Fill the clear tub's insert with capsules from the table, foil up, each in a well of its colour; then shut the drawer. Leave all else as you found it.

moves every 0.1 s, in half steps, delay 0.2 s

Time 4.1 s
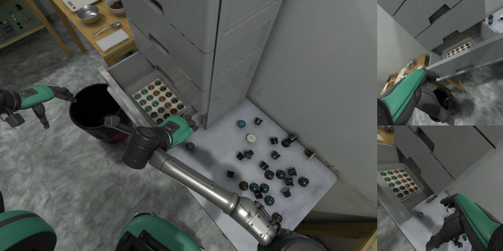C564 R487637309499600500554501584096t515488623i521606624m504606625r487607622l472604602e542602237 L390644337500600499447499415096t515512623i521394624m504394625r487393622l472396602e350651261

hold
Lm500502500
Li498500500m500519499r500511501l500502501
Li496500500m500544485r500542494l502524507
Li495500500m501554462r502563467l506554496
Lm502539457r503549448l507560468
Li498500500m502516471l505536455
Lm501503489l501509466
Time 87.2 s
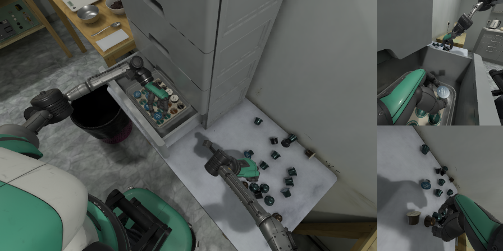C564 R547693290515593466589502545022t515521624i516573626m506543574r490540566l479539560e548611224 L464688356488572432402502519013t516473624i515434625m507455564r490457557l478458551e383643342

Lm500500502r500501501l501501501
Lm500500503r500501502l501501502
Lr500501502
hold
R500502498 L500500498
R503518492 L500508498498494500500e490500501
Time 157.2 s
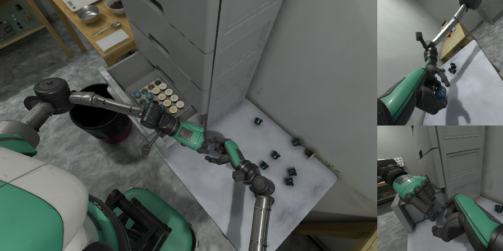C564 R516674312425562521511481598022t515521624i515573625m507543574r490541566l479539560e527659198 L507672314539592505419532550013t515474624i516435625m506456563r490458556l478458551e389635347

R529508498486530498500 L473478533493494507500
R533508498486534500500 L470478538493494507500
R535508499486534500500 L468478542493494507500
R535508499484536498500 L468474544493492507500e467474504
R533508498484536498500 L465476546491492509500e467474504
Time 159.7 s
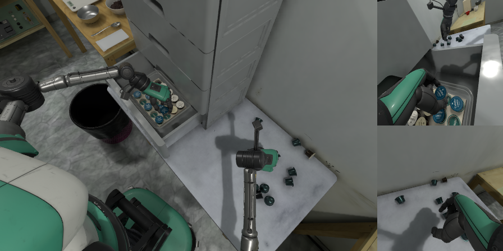C564 R562686313489591540598516489026t515518624i515576625m507543574r490540566l479539560e529658213 L471686360508597479401510511014t516473624i516435625m506455562r490457556l478458551e367629345

R534510505484534498500
R534510505484534498500
R534510505484536498500
R534510505484536498500
R536510505484534498500
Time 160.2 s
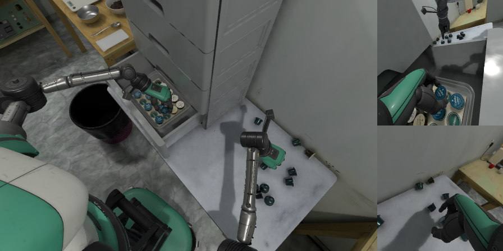C564 R573690313502596527587511453026t515518624i515576625m507543574r490540566l479539560e528656229 L470689362507597478401509509013t516473624i516435625m506455562r490457556l478458551e368630345

R534510505486532498500
R530508502486530498500
R524506503490524499500
R518504502492518499500
R508502501496510499500
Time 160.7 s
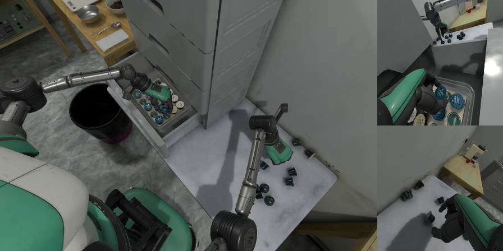C564 R582693313509599512569502428026t515518624i515576625m507543574r490540566l479539560e526649247 L470689362507597478401509509013t516473624i516435625m506455562r490457556l478458551e368630345

R502500500
hold
hold
hold
R502516500 L500508498503500490500
R504534501498502500500 L498518498507500481500
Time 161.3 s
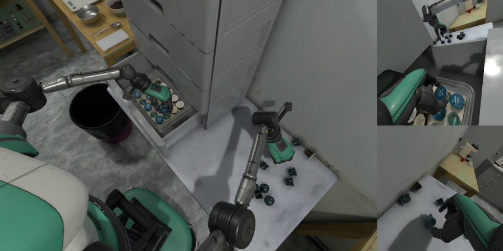C564 R583693314509599509565501424026t515518624i515576625m507543574r490540566l479539560e525645252 L470689362507597478401509509013t516473624i516435625m506455562r490457556l478458551e368630345

R502540500 L496518497509500481500
R502534502500500498500 L498512498506500487500
R504526503 L500508498
R502518502t500503500i499498500 L500510498t501493498i500507498
R502508500t500509500i499493500 L502510498t500498500i500502500
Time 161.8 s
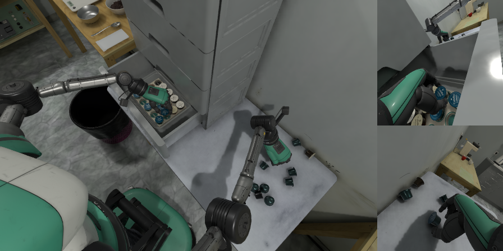C564 R584702314510599508564499423026t515518624i515576625m507543574r490540566l479539560e523645255 L470692362519597483403521510013t516473624i516436625m506455562r490457556l478458551e364633343

R500504498t500512500i500489500 L500508498t500501500i500499500
Rt500510500i501489500 Lt500501500i501498500
Rt501502500i501497500 Lt500502500i500498500
Rt501505498i501494498m500500498r500501498l500500498 L500500500t500502500i500498500
R500498500t501510497i501491497m500500497r500500497l501500497 Lt500506500i500494500m500501502r500501501l500501501
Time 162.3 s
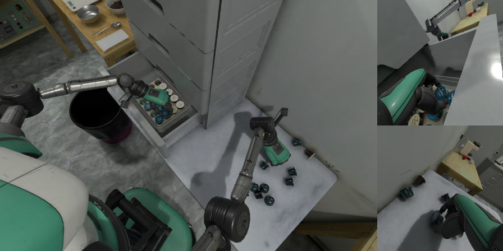C564 R584704314510599508564500423012t515528625i515567626m507543574r490540566l479539560e522645256 L471694361519597483403521510015t516475624i516434625m506455562r490457556l478458551e364634343

R500488500m500500497r500500497 L500498500t500508500i500492500m500501506r500501502
R500476500t500511498i501491498m500500497r500500497l501501497 L498496500t499509500r500502506l501502505
R500464500m500500497r500500497 L498490500t499508501i499497500m500500506r500501504l501501503
R498458500m500500497r500500497l500500498 L500484500t499506501i499499500m500500506r500501507l501501506
R487462492505492495500t501510497i501490497m500500497r500500497l500500498 L500478500t500500501r500501505
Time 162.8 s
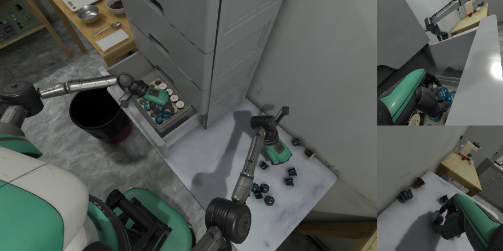C564 R584700314510599508564500423011t515529624i515566625m507543570r490540562l479540556e522645255 L470694362519597483403520510027t515483624i516425625m506456568r490459560l478460554e364634343

R472472482510484487500e521546424 L503472496t500496500m500500503r500501503l500501504
R461476474514478484500m500500497r500501497l500501498 L512460484496492501500r500500502
R455474474517474482500 L524446469489482505500r500500501e499470510
R451474473517474480500 L532434458485474508500
R449476475517474480500i502490498m500501498r499501499l500501499 L539426453483470510500
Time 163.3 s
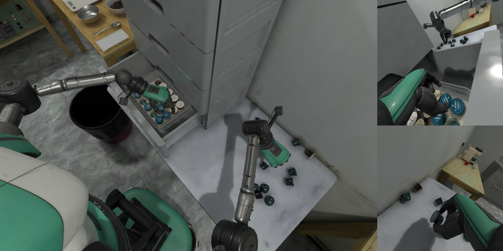C564 R580692312517597516571499430011t515529624i515566625m507543566r490540558l479540553e526652241 L472687360519597482402520508028t515483625i515425625m506456574r490460565l478461559e363631343

R448478479517474478500 L542426447483470510500
R446478484515476478500 L544430445483470510500t500502500i500497500
R441480488515476478500r500502499 L549442440481468509500t500503500i500496500
R439482490515476476500e504500444 L553454437481468509500t500503500
R439486492516476474500 L560474432481468509500
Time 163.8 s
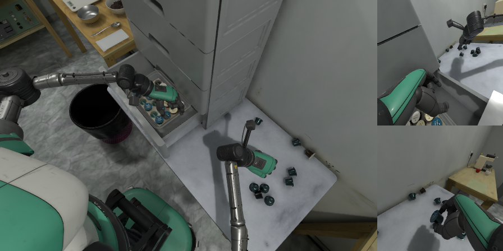C564 R565684306531587537586491450012t515529624i516566625m507544563r490542556l478542551e528660219 L483667346517594472403510477029t515483625i515423625m506456574r490460566l478461560e367623347

R440486496516478474500 L564490428481468509500
R437488499513478476500 L569504427481470509500
R437490501514478474500 L572512431483470510500e591512500
R437494503514478474500 L579518440481470509500e600512494
R439496504512478473500 L585516451481470509500
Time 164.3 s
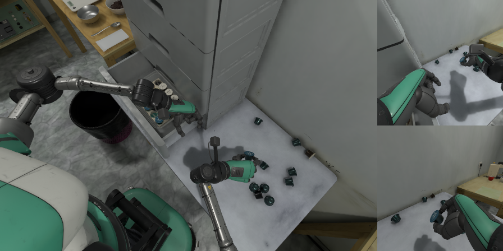C564 R551680306540574554591477465012t515529624i516566625m507544563r490543556l478542551e527660207 L498663328518590461412497452032t515485625i515421625m506456574r490460566l478461560e384624350

R443496504511478475500 L586516465481474509500
R449494505511480477500 L582514479483476510500
R459496502508484483500 L566512489487482508500
R469498502506488487500 L549508495491486505500
R484498502503494492500 L526504500494492501500
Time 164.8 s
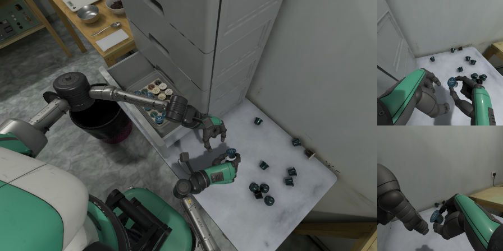C564 R534678308543557570588457481012t515529624i516566625m507544563r490543556l478542551e525661202 L522668316520584450429477433032t515485625i515421625m506456574r490460566l478461560e410628345

R492500501 L510502501
Re506496503 L502500500500498500500
R500500500
hold
hold
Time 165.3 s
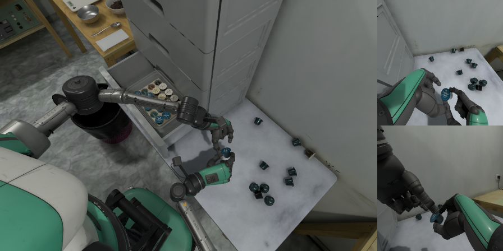C564 R531677308543553573587453483012t515529624i516566625m507544563r490543556l478542551e525661201 L528669315522583448433473430032t515485625i515421625m506456574r490460566l478461560e417628342

L503514494t500497500i500503500
L508526487t500495500i500504500
Rt502510498 L508530485t500498500i500502500e511506493
L508522487502500500500t500496500i500503500
L505514491t501492499i501508499m500500498r500500498l501499498
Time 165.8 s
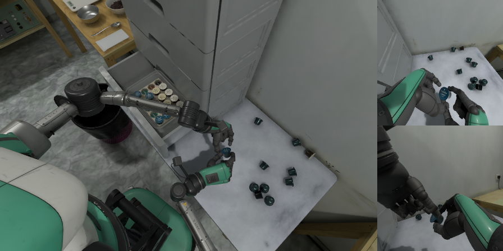C564 R531677308543553573587453483012t515529624i516566625m507544563r490543556l478542551e525661202 L528672314522583448433473430028t515483625i515423625m506456574r490460566l478461560e418630341

L503510494t500496500i500505500m500500501r500500501l501500500
Lt500493500i500508500m500500501r500500501
Rt501508498i501493498 Lt500497500i500505500r500500501l500500501
Rt500503499i500498499 Lt500496499i500504499m500500499r500500499l500500499
Rt500499500i500501500 Lt500493498i501508498m500500497r500500497l500500498
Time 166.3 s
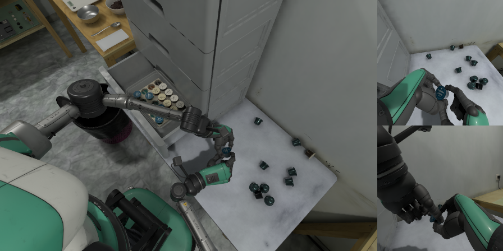C564 R531677308543553573587453483012t516528624i516566625m507544563r490543556l478542551e525661202 L530676312521583449434474430016t515475624i515431626m506456574r490460566l479461560e419630340

Rt500499500i500501500 Lt500490498i501510498l501500497
Rt500498500i500502500 Li501509498m500500497r500500497
Rt500498500i500502500 Lt501490498i501510498m500500497r500500497l501500497
Rt500494500i500504500m500500502r500499501l500499501 Lm500500497r500500497
Rm500499506r500499502l500499504 Lm500500497r500500497l500500498
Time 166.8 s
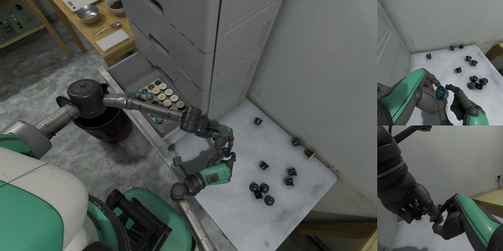C564 R531677308543553573587453483015t516526624i515569625m507544563r490543556l478542551e525661202 L530676312521583449434474430013t515473624i515433625m507456570r490460563l479461557e419630341

Rm500498507r500498506l500499503 Lt501490498m500500497r500500497l500500498
Rt499499500m499499507r500499504l501499506
Rm499500505r500497504l501499504 Lm500500497r500499498l500499498
Rr500498503l501499504
Rm500501502r500499503
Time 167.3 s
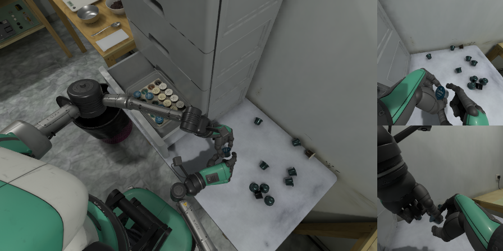C564 R531677308543553573587453483021t515521624i515572625m506543571r490541561l478540557e525661202 L530676312521583449434474430013t515473624i515433625m507456566r490460559l479461553e419630341

Lm500499498r499499499l500499499
Rr500501502
R497496494 L498494502
R492490487 L495486507r500499499l500499499
R487484478 L494474515
R487482474 L487468518
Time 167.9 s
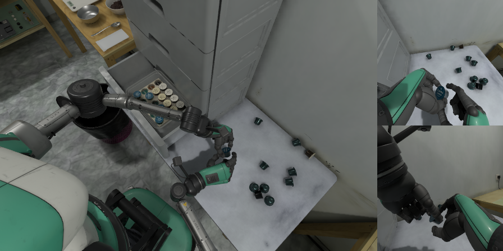C564 R531677308543553573587453483022t515521624i516572625m506544574r490540565l479539559e525661201 L530676312521583449434474430014t515473624i515433625m507455563r490459557l478459551e419630341

R500492482499506506500 L465470517503496505500
R519506493499514510500 L441476518509490509500
R533516498498518514500i499500500 L422474524510484514500
R536518499498520518500 L411472528512482516500e446468525
R538518499497522520500 L410470536512482518500e444464523
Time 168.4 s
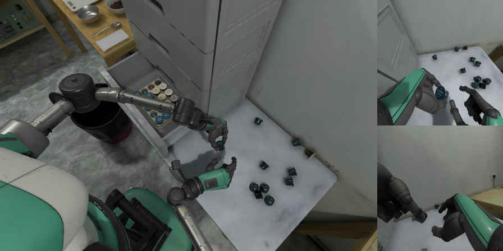C564 R530675303543555571587455481022t515521624i516572625m506544574r490540566l479539560e525661199 L524669316521584451436474428014t515473624i515433625m507455563r490458556l478458551e413627344

R541520498495524520500 L411472544512484518500e445468519
R541520498495524520500 L416476551512484518500e447472515
R541520498495522520500 L419480558511482520500e450474511
R541520498498522518500 L423490562509482519500e453478508
R541520498496522518500 L425504564509482519500e453484506
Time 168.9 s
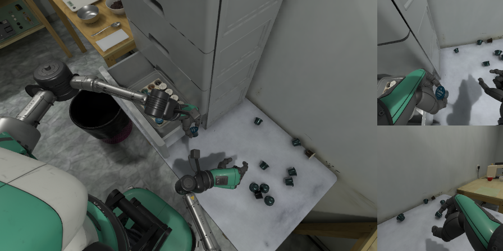C564 R541681302547565560588471462022t515521624i515573625m506544574r490540566l479539560e523663203 L499661328515592465453475415014t515473624i515433625m507455563r490458556l478458551e398619350

R539520497495522520500 L427524563511482520500e459494502
R541520498495522520500 L431540559511482520500e464500499
R541520498497522520500 L436552556511482520500
R541518498497522520500 L440558554511482520500
R541520498496522518500 L440562552511482520500
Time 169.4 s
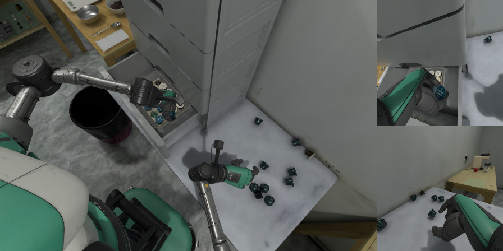C564 R552687301546575548583485446022t515521624i515573625m506544574r490540566l479539560e522665209 L479665345504597476473478406014t515473624i515433625m507455563r490458556l478458551e386616351

R538520499496522518500e502498531 L443560551512484518500
R536516499496520516500 L447558545510484516500
R531514496498516514500 L454554538508486513500
R525512497498512512500 L466544530507488511500
R518508498499510508500 L475532521507492509500
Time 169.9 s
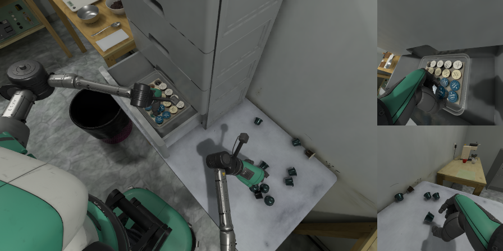C564 R563693300541583537572496430022t515521624i515573625m506544574r490540566l479539560e521665216 L463681359491598485491484402014t515473624i515433625m507455563r490458556l478458551e380620350

R510504499499506504500 L486518512t502490498r500499500
hold
hold
R500498500 L500500500
L500500500
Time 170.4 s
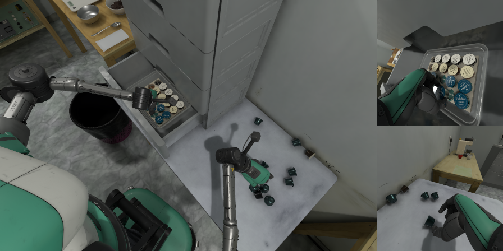C564 R567695299538586534566500425022t515521624i515573625m506544574r490540566l479539560e521665219 L457688364486598488498488401014t516473624i515433625m507455563r490457556l478458551e379622350

hold
R502502500 L500500498500498502500
R507514505 L502510498501498508500e522498503
R513528512498500502500 L506518499502498514500
R514534516 L506516499500500512500
R514530514 L502512498501500508500
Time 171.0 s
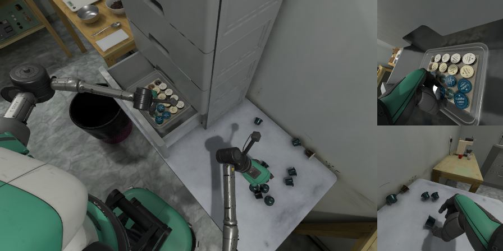C564 R567696300538586534566500425022t515521624i515573625m506544574r490540566l479539560e521665220 L457689364484598488499488401013t516473624i515433625m507455563r490457556l478458551e380622350

R511522510 L500510498
R505516507t500503500i500498500 L498510500t501493498i501508498
R504508503t500508500i500493500 L498510500t500497499i500503499
Rt500503500i500496500 L500510500t500501500i500499500
R500500500500502500500t501505499i501495499m500500499r500500499l500500499 Lt500501500
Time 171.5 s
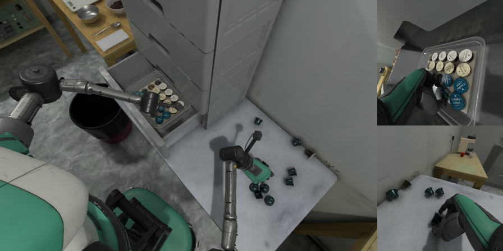C564 R571704303537587533566500425021t515522624i515572625m506544574r490540566l479539560e520666223 L457693364477597489500489401014t516473624i515433625m507455563r490457556l478458551e385623350

Rt500501500i500499500m500500501r500500501l500500501 L500500498t500502500i500498500
Rt500503500i500497500m500500501 Lt500502500i500497500
R500496500t500502500i500498500r500500501l501500500 L500500498t500505500i500494500m500501502r500501501l500501501
R500488500t500506498i501494498m500500498r500500498l500500498 L500498498t500506500i500494500m500501506r500502504l501503503
R500478498t500510497i501490497m500500497r500500497l501500497 L500496498t500505500i500494500m500502507l500501504
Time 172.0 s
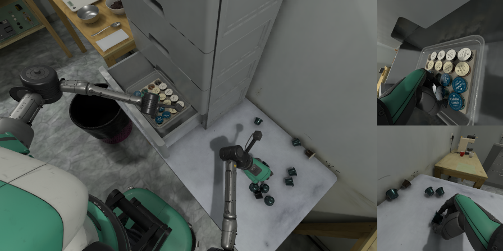C564 R571704303538587532566500425014t515527624i515568625m506543574r490540566l479539560e519666224 L457694364477597489500489401018t516475624i515430625m507455563r490457556l478458551e385624350

R500464500i501491498m500500497r500500497 L500490500m500501507r500501507l500501503
R498456500502498500500t501510498i501491498m500500497r500500497l501500497 L500482500i500499500m500500505l500500505
R490466499506490497500m500500497r500500497e511494477 L498476500i500501500m499499504r500500504
R480480497513482496500i501490498m500500497r500500497l500500497e510500459 L500472498r500500502l501500504
R470486498517476494500m500500497r500500497e503504446 L516466486497498494500m500500501
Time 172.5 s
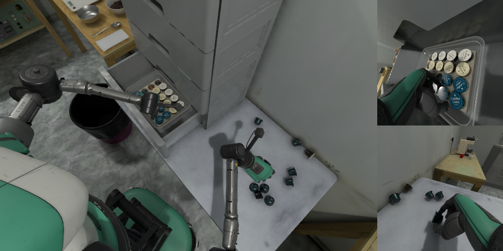C564 R571697303537587533566500425012t515528624i515566625m506544571r490540563l479539557e521665224 L457692364477597489500489401026t515481624i515423625m507457572r490460564l478461556e385623350

R466486499521474493500e502504440 L532460474492498487500
R466484499521472493500m500500497r500501497l500501498 L545450464491498481500
R466484499521470493500 L554446459489498476500
R466482499521470493500m500500497 L559442456487496476500e518486502
R464484499521472493500m500501498r499501499l500501499 L557442453487496476500
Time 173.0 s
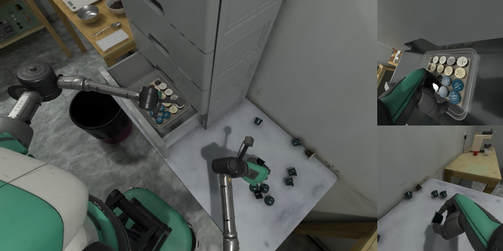C564 R563692304533578553581506441012t515528624i515566625m506544566r491540558l479539553e522665209 L463683359486598485501485401026t515482624i515424625m506457574r490460566l479461560e386621350

R465486501523472493500 L559442452489496474500
R465486501523470493500 L561446450487496474500t500504500i500497500
R466484499521470493500r500502499l500501499 L561452450487496474500
R468484500521472493500 L564460448487498474500i500497500e533498498
R467486502521472493500e510470455 L568472443487498474500e537502497
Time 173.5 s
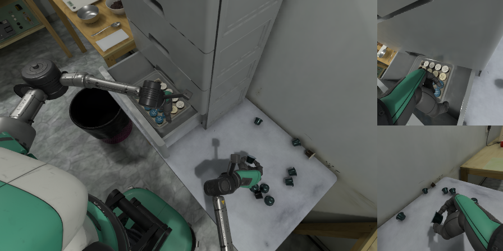C564 R553687305520563575594509467012t515528624i515566625m507545563r490541557l478541552e523661193 L480668346509596474499474403027t515482624i515424625m506457574r490460566l479461560e392619351

R465486501521470493500 L570484443487496474500
R465486503521470493500 L571500441487496474500
R467486504523470493500e489488464 L572514443487496474500
R467486504523472493500e476500466 L572524447487498476500
R467486502521472493500e468508469 L571528451487498476500
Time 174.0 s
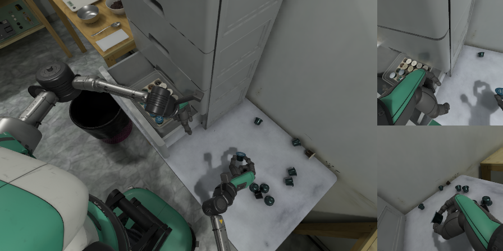C564 R543683306502547588600506495012t515528624i515566625m507545563r490543556l478542551e524654182 L500661330532588464495464407032t515485624i515421625m506457574r490460566l479461560e402622349

R471486504519474493500e461516474 L569528457487498478500
R473490502517476492500e458522480 L561528464489498480500
R479492503515480494500e461522487 L548522474492498485500
R484494502510486497500e469520492 L535516483494498487500
R492494501506492499500e476514497 L519508491
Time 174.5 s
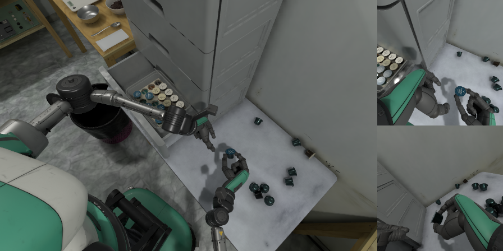C564 R534679308482530593598498520012t515528624i515566625m507545563r490543556l478542551e516657175 L519668317549575455488455412032t515485624i515421625m506457574r490460566l479461560e412630344

L508504497
L502500500
hold
hold
hold
